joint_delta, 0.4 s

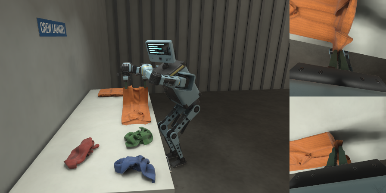R joints 133 18 -83 80 98 -102 82, 559 -75 985, 1 1 -100, -32 -95 -1, 8. L joints 134 12 -77 109 106 -101 81, 375 -11 987, 0 0 -100, -34 -94 0, 7. Torso joints 326. Base. Camera 1131 1812 1489, -36 -88 -29, -92 39 -2

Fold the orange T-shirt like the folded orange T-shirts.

R500499500499500500500496 L500501500500500500500499 B519553499
